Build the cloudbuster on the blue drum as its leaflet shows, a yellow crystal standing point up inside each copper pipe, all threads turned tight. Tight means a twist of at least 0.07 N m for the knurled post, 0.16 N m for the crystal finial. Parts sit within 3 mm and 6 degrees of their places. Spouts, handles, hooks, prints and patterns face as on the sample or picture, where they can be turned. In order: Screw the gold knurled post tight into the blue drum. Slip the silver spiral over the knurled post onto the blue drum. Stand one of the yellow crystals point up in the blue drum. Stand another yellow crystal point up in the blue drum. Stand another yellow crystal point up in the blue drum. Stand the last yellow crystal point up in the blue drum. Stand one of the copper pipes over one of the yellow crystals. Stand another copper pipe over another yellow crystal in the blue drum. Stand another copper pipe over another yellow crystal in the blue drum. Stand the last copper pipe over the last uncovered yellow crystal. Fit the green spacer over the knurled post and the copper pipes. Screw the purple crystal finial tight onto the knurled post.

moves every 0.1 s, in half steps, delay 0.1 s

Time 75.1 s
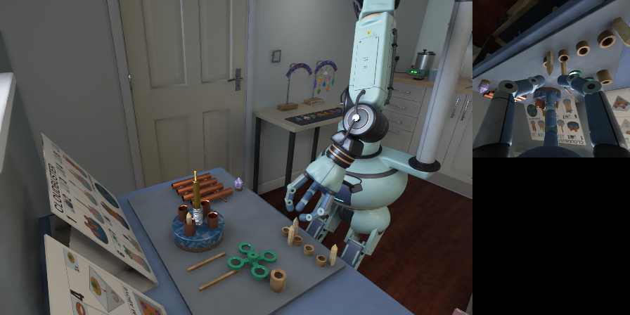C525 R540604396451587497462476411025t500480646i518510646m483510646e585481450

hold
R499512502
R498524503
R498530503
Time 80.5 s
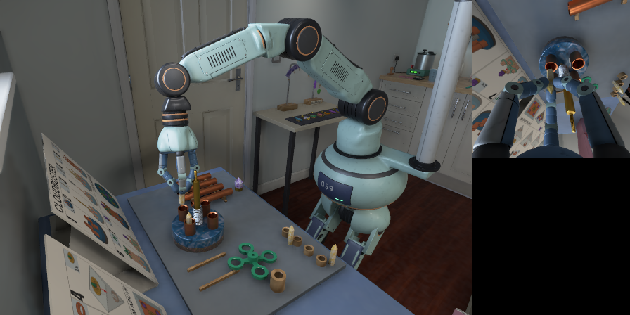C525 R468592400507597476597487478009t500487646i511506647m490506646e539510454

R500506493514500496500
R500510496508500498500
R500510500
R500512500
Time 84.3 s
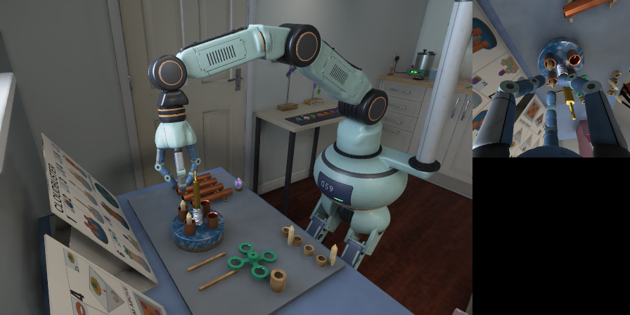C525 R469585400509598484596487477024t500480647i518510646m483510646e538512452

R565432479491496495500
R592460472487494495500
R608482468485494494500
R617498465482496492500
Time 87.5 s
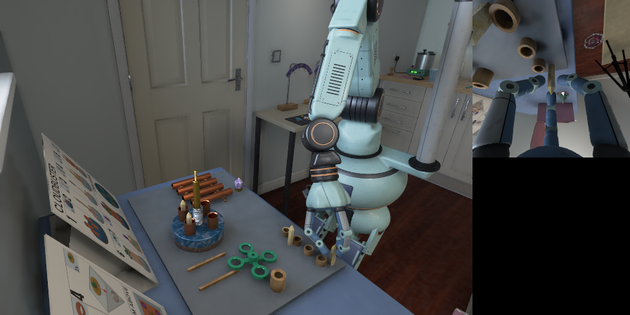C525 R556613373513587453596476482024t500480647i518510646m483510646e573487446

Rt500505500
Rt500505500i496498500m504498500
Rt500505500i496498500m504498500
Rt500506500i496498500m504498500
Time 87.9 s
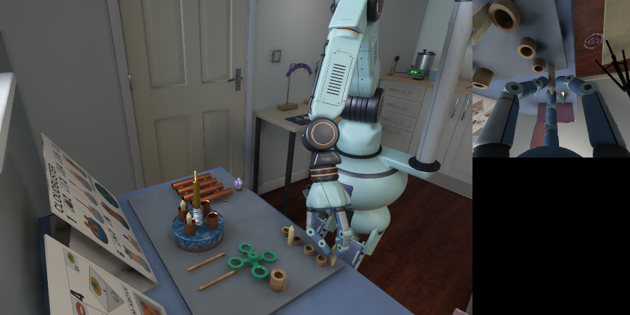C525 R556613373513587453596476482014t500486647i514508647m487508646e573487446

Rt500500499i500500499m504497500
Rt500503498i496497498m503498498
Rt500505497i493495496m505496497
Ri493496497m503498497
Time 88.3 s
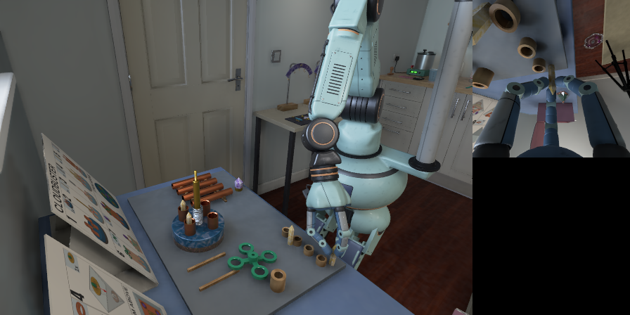C525 R556613373513587453596476482011t500487647i513508647m490506647e573487446

hold
Ri495496497
Rm503499499
R500496500i495495497
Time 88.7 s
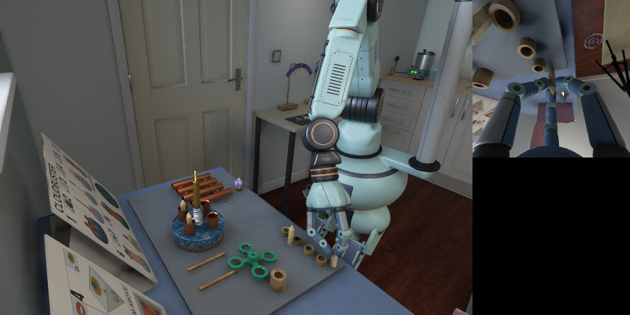C525 R556613373513587453596476482010t500489647i512508647m490506646e573487446

R497480501501502498500
R489460503500506496500m504499498
R461446512502520492500
R431440520507536488500
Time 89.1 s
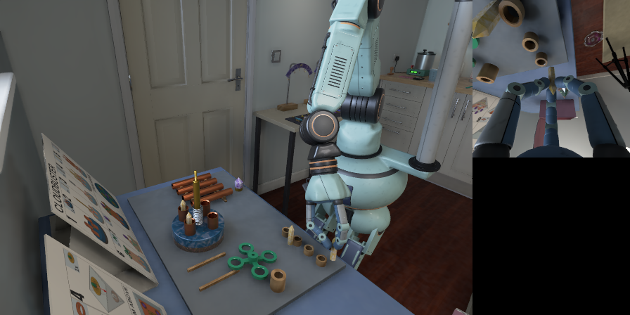C525 R554607373513587453594474479010t500489647i513508647m490506646e574485449

R409446526511548485500
R395454530515556486500
R393466531518560485500
R391472530519560488500
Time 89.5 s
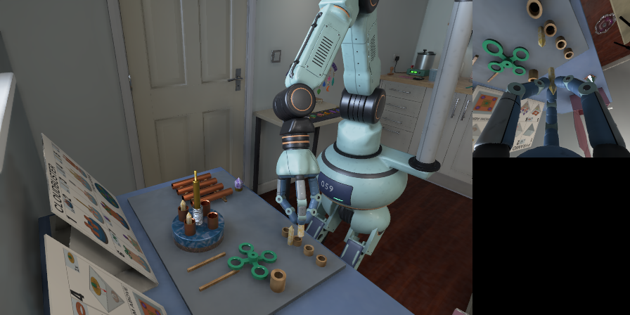C525 R533596379506590457577469444009t500489647i513507647m491506645e573482456

R391478530521562491500
R393484531521564496500
R393484531521566500500
R394484529520566502500
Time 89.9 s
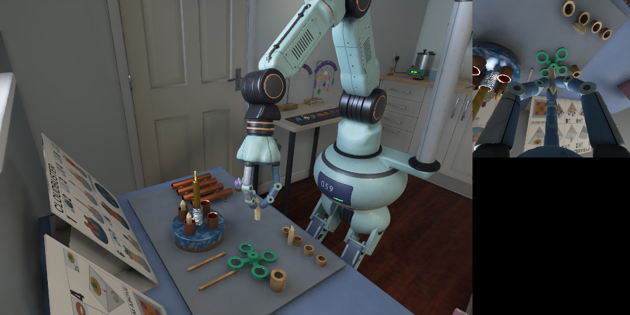C525 R509592387495596471540476412009t500489647i513507647m491506645e568485456

R400486526517564507500i493496497m502498499
R413494524515558511500
R445508515508538509500
R477522503504518505500
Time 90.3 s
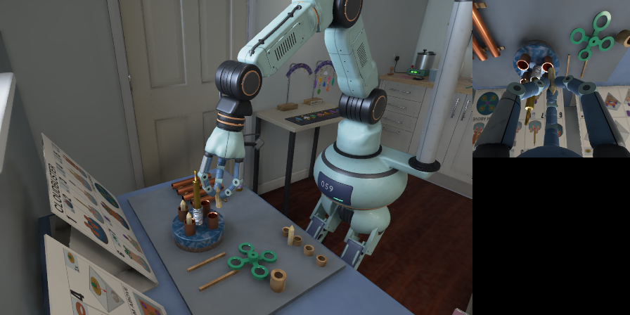C525 R489589393481598488499488401009t500489647i513507647m490506646e561490452

R497516498m501499499
R501508498499500502500t500503498i495497497
hold
Rt500503499
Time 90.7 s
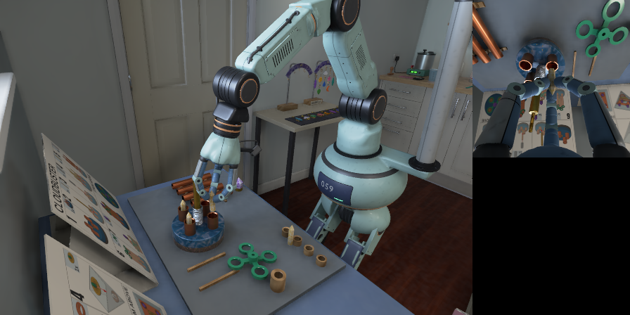C525 R487592393479597490495489401009t500489646i512507646m489507646e560492451

hold
hold
R500502500497500501500
R501506503495500501500
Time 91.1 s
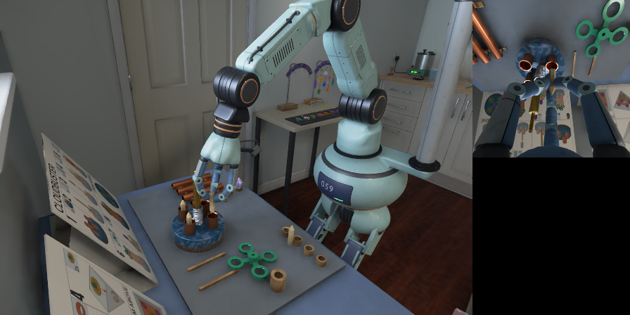C525 R487592393479597489495488401009t500489647i512507646m489507646e560492451

R501510503494500503500
R502512501
R502510501
R500510500
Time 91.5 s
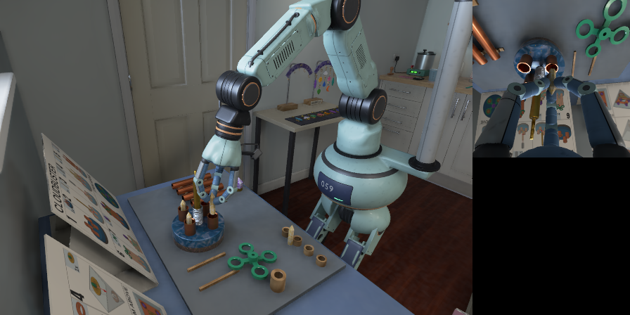C525 R488594393477596486496485401009t500489647i512507646m489507646e560492452

R500512500
R500512500
R500510500
R500510500
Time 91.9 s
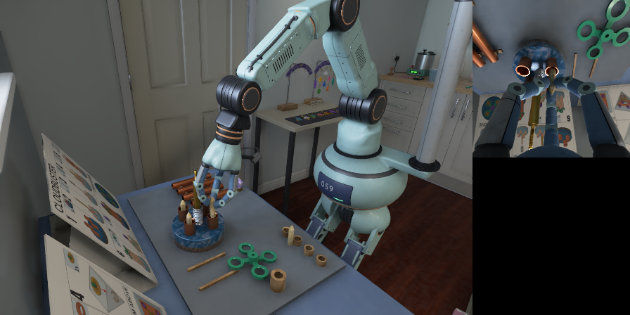C525 R487597393478596486496485401009t500489647i512507646m489507646e559492451

R500510500i495498498m503498499
R500510500
R500512500
R500512500
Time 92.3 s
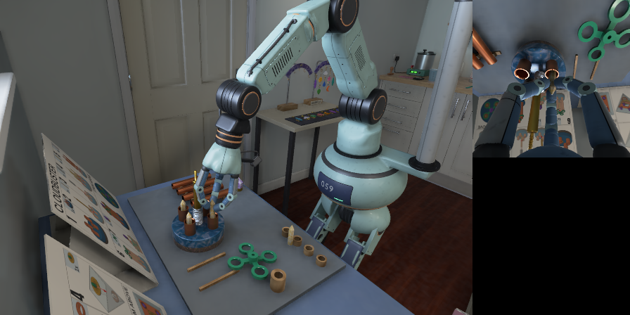C525 R487599393477596486496485401009t500489647i511507646m489507646e559493451

R500510500
R500510500
R500512500
R500512500
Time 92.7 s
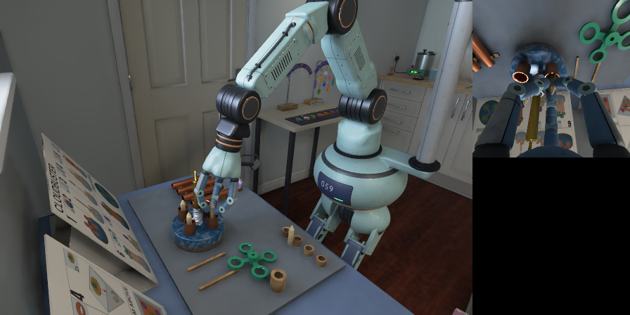C525 R487601393477596486496485401009t500489647i511507646m489507646e558494450

R500508500
hold
hold
Rt500502499i497498499
Rt500501500i499499500m501500500
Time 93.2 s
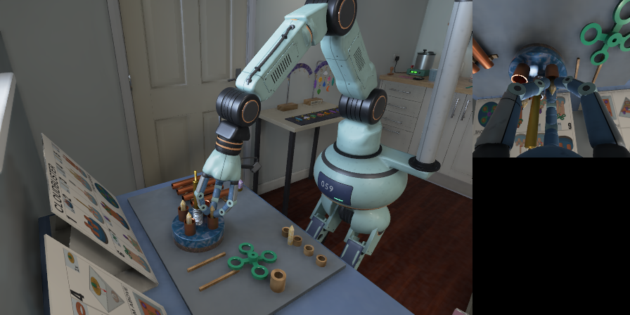C525 R487603393477596486496485401009t500489647i511507646m489507646e557495449

Rt500499500i501500500m499501500
Rt500496500i503502500m497502500
Rt500494500i504503500m495502500
Rt500490500i506503499m494503500
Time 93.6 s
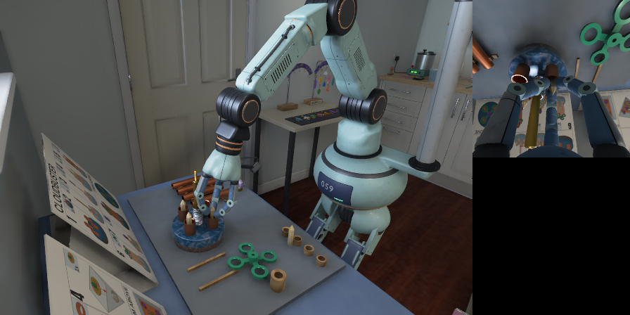C525 R487603393477596486496485401012t500489646i513508647m488508646e557495449

Ri504502500m496502500
Rt500496500m498501500
hold
Ri500499500
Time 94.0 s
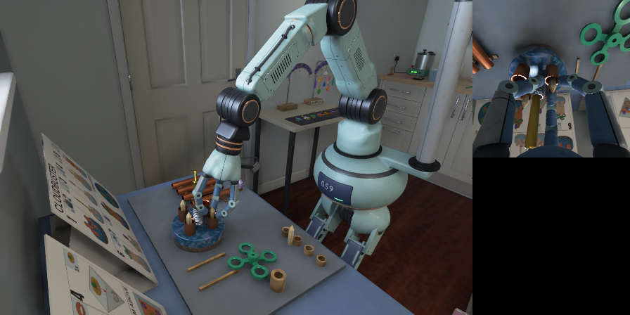C525 R487603393477596486496485401025t500479647i518510646m483510646e557495449

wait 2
R503480499
R510464499502502501500m499500500
R539468497505506507500
R571482492509508512500
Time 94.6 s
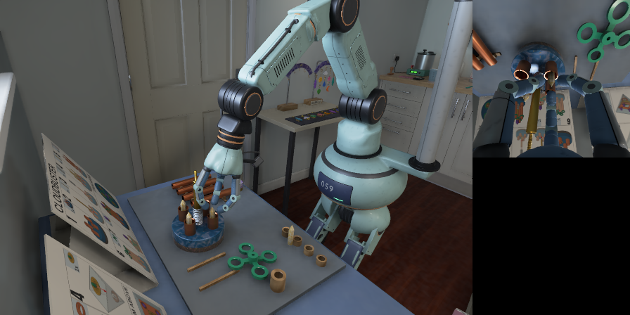C525 R489598393476596487495486401025t500479647i518510646m483510646e559493450

R599496488508508518500
R612506486504506521500
R620510488495504520500
R617512489488500516500
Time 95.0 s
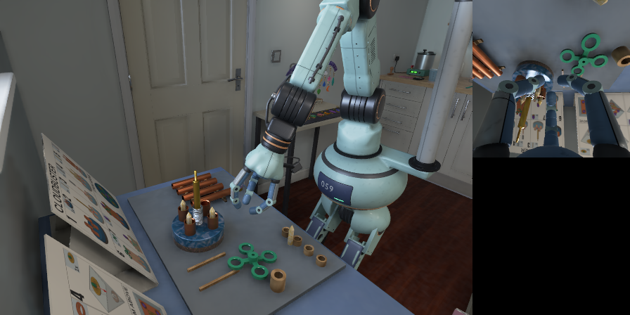C525 R511597391462592493492489401025t500479647i518510646m482510646e572485451

R612514490484496512500
R599518492483496506500
R567526495487498502500
R527528497
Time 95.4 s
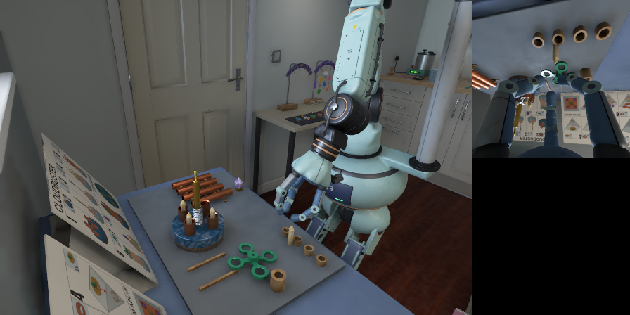C525 R534601389455587481495477403025t500479647i518510646m482510646e583480453

R507522500
R500508500498498499500
hold
hold
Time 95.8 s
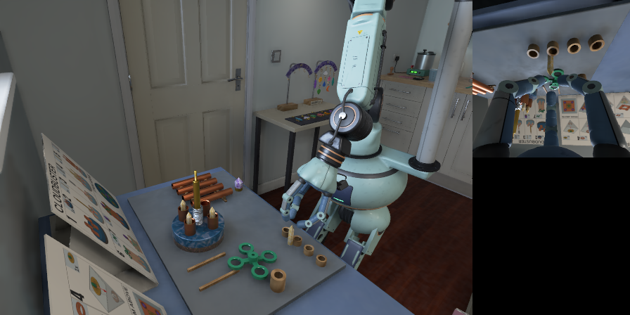C525 R535604388456587480496475403025t500479647i518510646m482510646e583481451

hold
hold
hold
R499512502
R499524502
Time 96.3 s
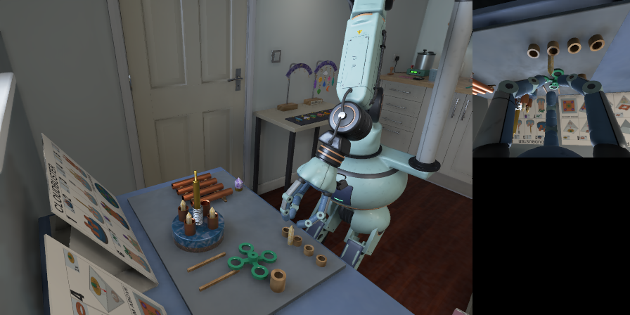C525 R535604389456587480496475403025t500479647i518510646m482510646e583481452

R499530502501502498500
R499530502
R500528500500500500500
R500522500
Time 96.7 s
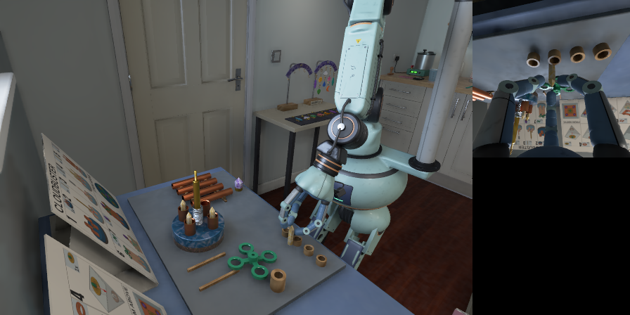C525 R535611389456588481495476403025t500479647i518510646m482510646e581483448

R500512500
hold
hold
Rt500505500i496498500m504498500
hold
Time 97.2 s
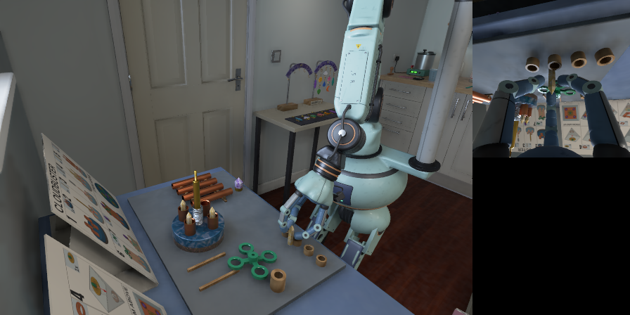C525 R535613389456588480495476403025t500480647i518510646m482510646e580485446

Rt500505500i496498500m504498500
Rt500505500i496498500m504498500
Rt500505500i496498500m504498500
Rt500505500i496498500m504498500
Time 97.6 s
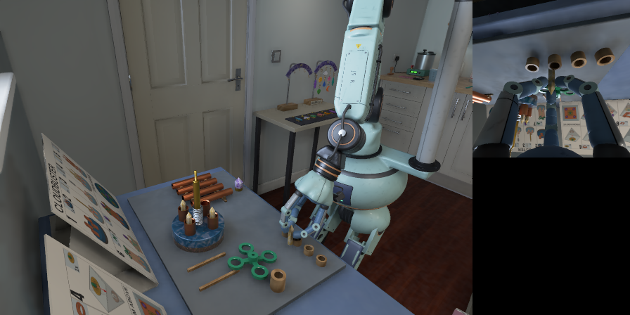C525 R535613389456588480495476403014t500486647i513508647m487508647e580485446

Rt500499500i501500500m504497500
Rt500503498i496497498m503498498
Rt500505497i493495496m506497496
Rt500505498i494496497m503499498
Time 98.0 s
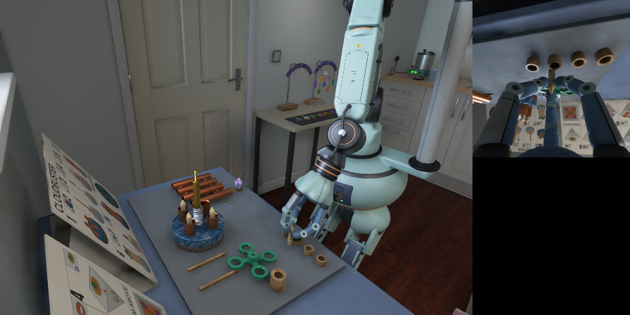C525 R535613389456588480495476403011t500487647i513508647m489506647e580485446

hold
hold
R497480501
R490460506502502501500
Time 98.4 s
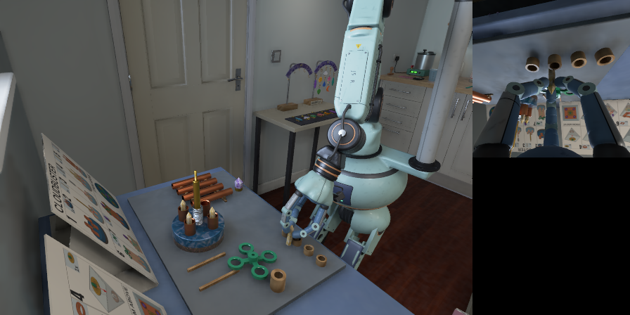C525 R535613389456588480495476403011t500488647i512508647m489506646e580485446

R461452519509506501500
R430454534515512502500
R410460548517514498500
R405462556518516492500t500504498i495495497m504499498
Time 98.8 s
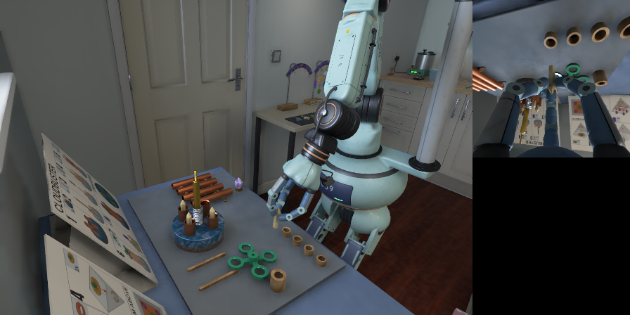C525 R524603395454588490490483402011t500488647i512508647m489506646e580482452

R404462558514516487500i494494497
R400462554510514483500
R394464541504510481500
R392466523495504481500t500505498
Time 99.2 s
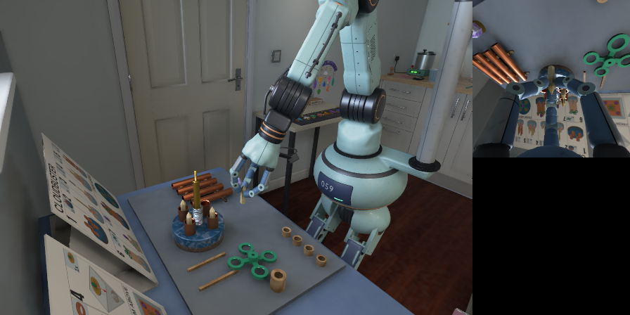C525 R503594407464593502478493403010t500487647i512507647m490506646e573482456

R399470504488498484500
R409480490486496488500
R444502489490496494500
R478518494
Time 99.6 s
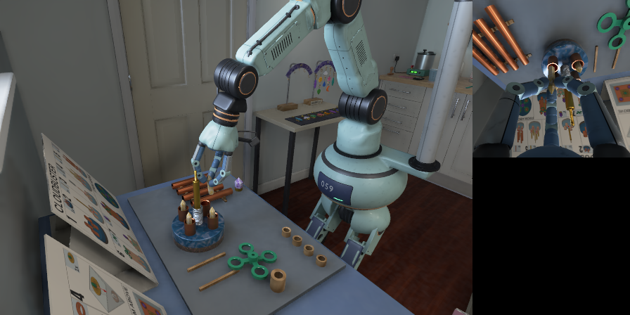C525 R483590407476597494477488403010t500488647i512507647m490507646e562488457

R497516498
R501506498
Ri494494496m502498499
hold
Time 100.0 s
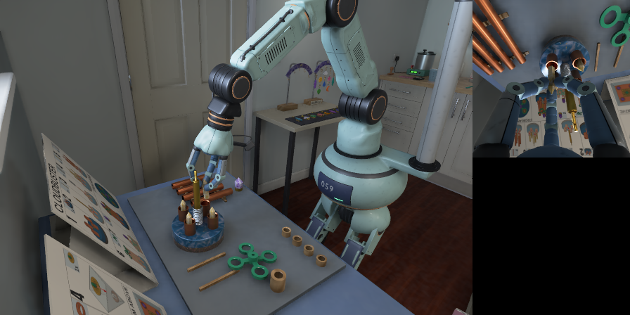C525 R481592406475597493478487403010t500488647i512507647m490507646e559490456

hold
R500502500498498503500
R501508498493500512500
R501510498494500515500
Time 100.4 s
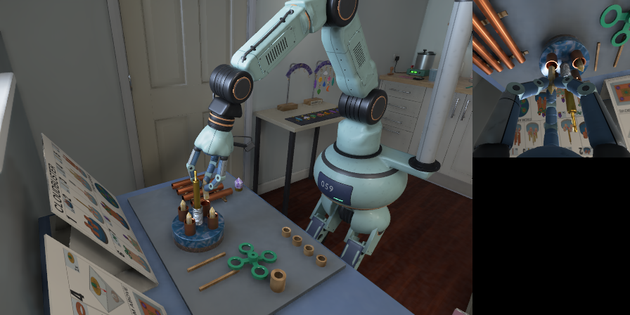C525 R481593406473596491479485403010t500487647i512507647m489506646e560490456

R501510498
R500510500499500502500
R500512500
R500512500
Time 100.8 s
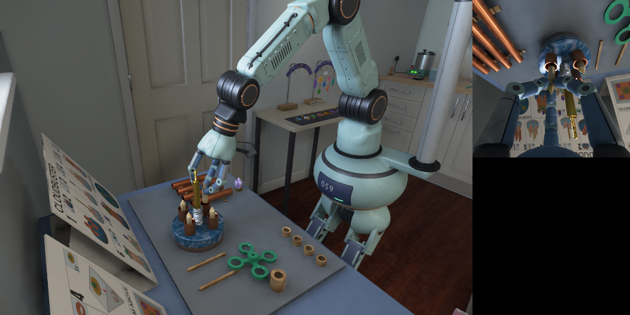C525 R481595406468594489479482404010t500487647i512507647m489506646e561489456

R500512500
R500510500
R500510500
R500510500
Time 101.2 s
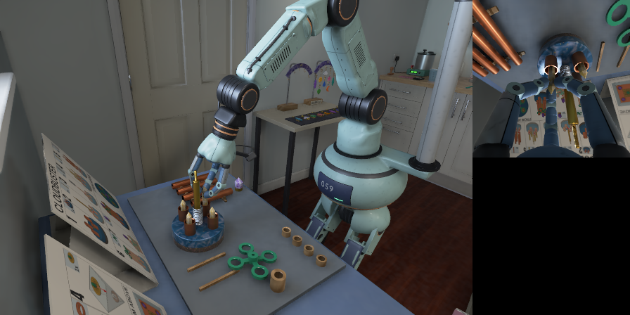C525 R481597406468594489479482404010t500487647i512507647m489506646e560489456

R500512500
R500512500
R500510500
R500510500
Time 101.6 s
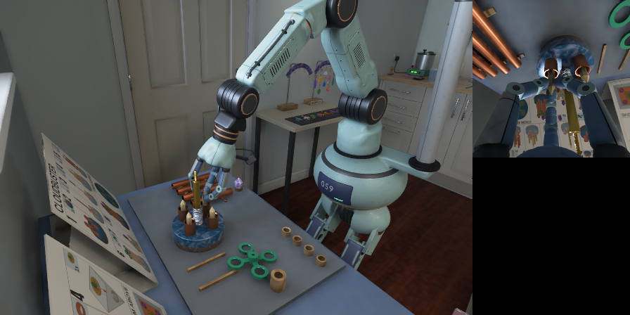C525 R481600406468594489479482404010t500487647i512507647m489506646e559490455

R500512500
R500512500
R500510500
R500508500m502499499
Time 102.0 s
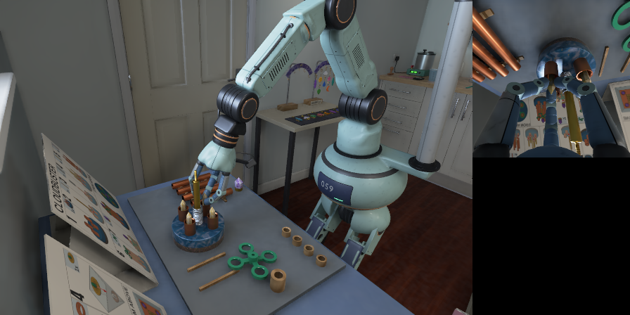C525 R481602406468594489479482404010t500487647i512507647m489506646e558491454

hold
hold
Rt500503498i496495497m501499499
Rt500501500i499498499m501500500
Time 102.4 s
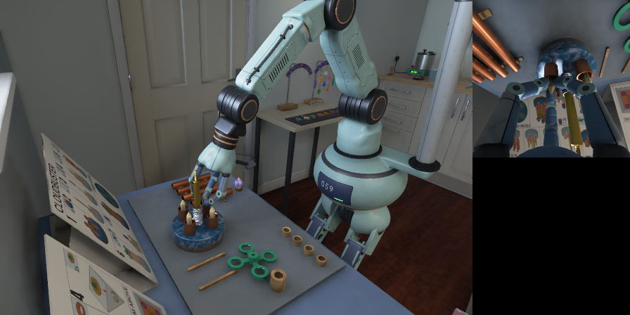C525 R481603406468594489479482404010t500488647i512507647m489506646e558492454

Rt500499500i501501500m499500500
Rt500496500i503502500m498502500
Rt500494500i505503500m496502499
Rt500491500i507504500m494504499
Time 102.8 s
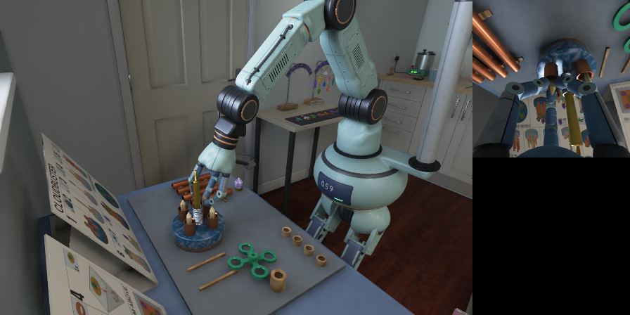C525 R481603406468594489479482404012t500487646i512508646m487507646e558492454

Rt500490501i507504501m496502500
Rt500490502i507503501
Rt500497501i502501501
Rt500502500i499499500m500500501
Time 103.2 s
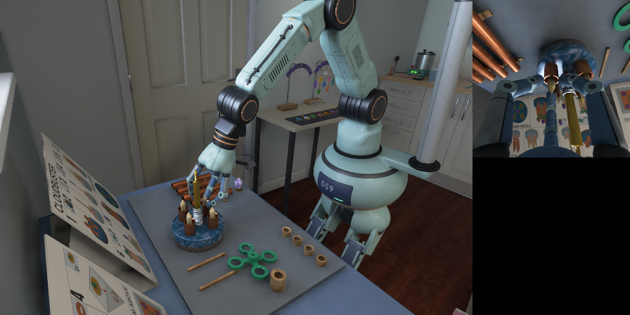C525 R481603406468594489479482404028t500477647i519511647m483510646e558492454

hold
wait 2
R499478502
R498456508501496498500t500494500i505503500m494503500
R494446535507486495500t500493500i506503500m494504500
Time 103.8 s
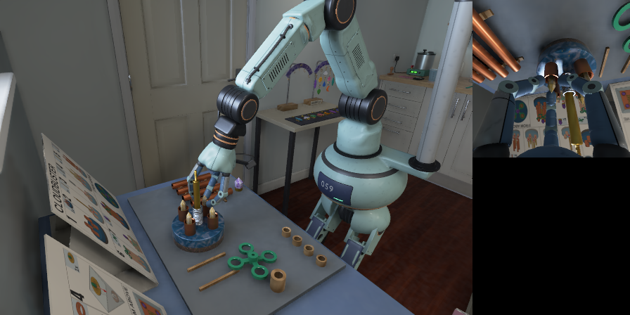C525 R481601406468594489479482404025t500480646i518510647m483510647e558491455

R486448568512476491500i505503500
R479464594513466485500
R476490606513458477500
R475516612507454472500
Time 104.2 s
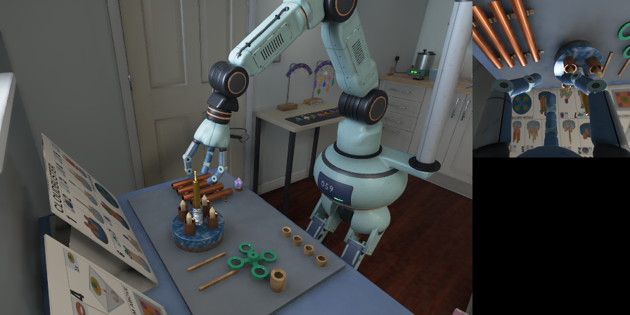C525 R479591419476597491495490401038t500473646i523513647m477513647e560487462

R475538612499452469500
R476550615491452472500
R477554613482452476500
R477552609474454481500
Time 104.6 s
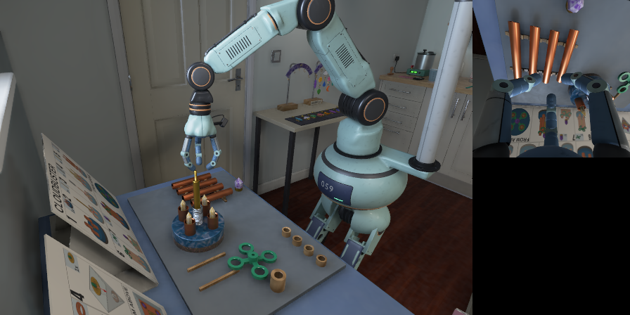C525 R474598444501599486527486405038t500473646i523514647m477514647e548493471

R480548599470460488500
R487542564478474494500
R495536529489488499500
R500522507
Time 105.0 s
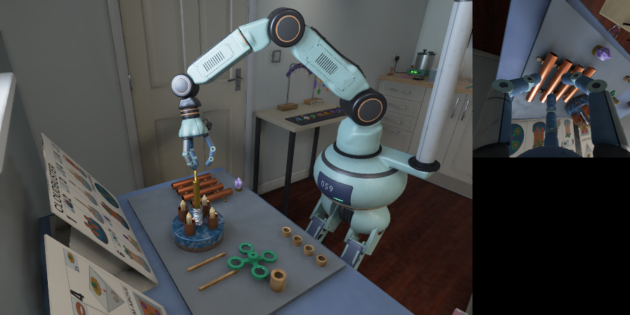C525 R470608463517594470550465421038t500473646i523514647m477514647e535504483

hold
hold
hold
hold
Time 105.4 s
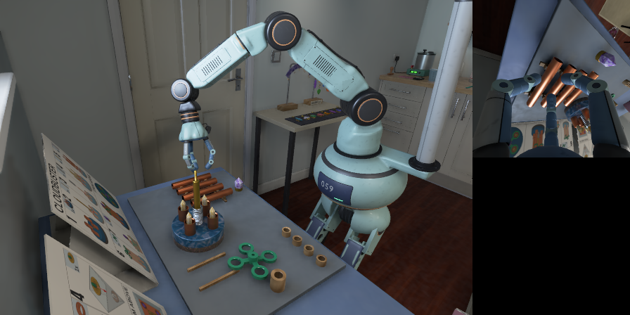C525 R471611464518593469551464422038t500473646i523514647m477514647e533506483

R500512493
R500524488
R502528488
R503524490
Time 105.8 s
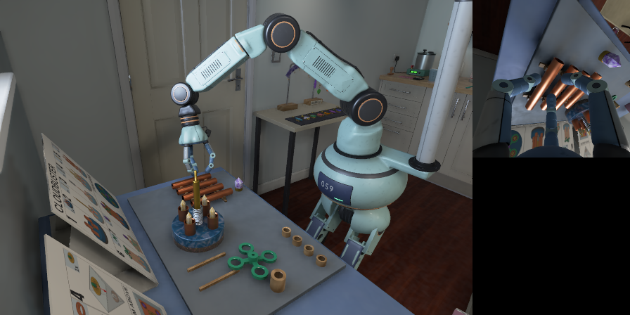C525 R471614462518593469551464422038t500473646i523514647m477514647e532507483

R504522493
R503520495
R502512497
hold
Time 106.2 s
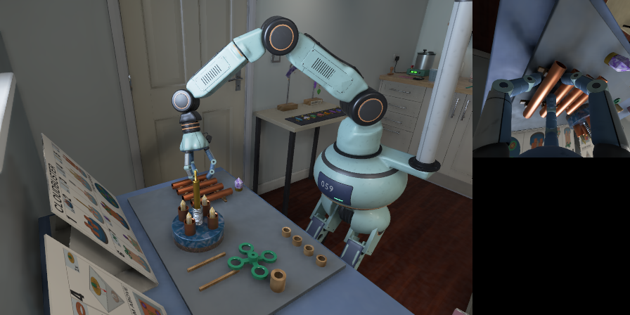C525 R471619461518593469551464422038t500473646i523514647m477514647e531509482

hold
Rt500505500i496497500m505497500
hold
Ri496497500
Rt500505500i495498500m505497500
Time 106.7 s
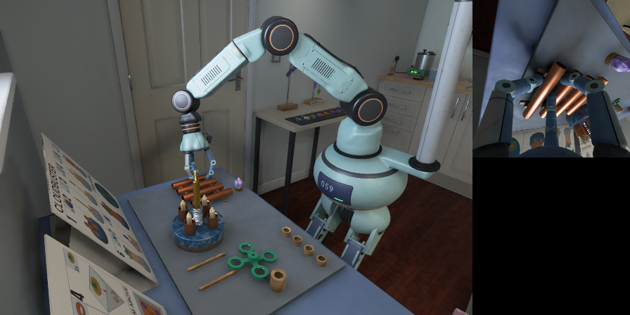C525 R471619461518593469551464422031t500477647i521512647m480512647e531509482

Rt500499500i495497500m501499500
Rt500509496i489493494m512493494
Rt500518491i479487487m522486486
Rt500523489i475484482m525484483
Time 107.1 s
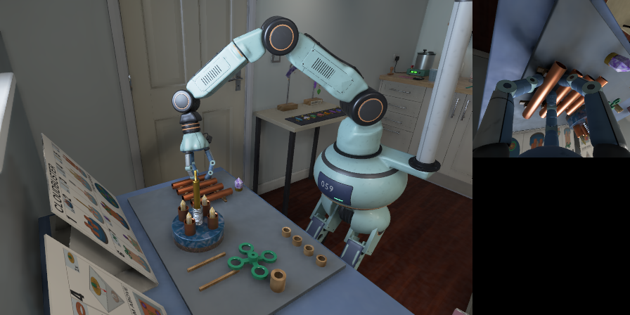C525 R472619461518593469551464422025t500478646i517511647m485510646e531509482

Rt500524487i473483480m519484485
Rt500524487i473482479m510483490
R491498499t500526485i472481478m502482495
Rm498481497
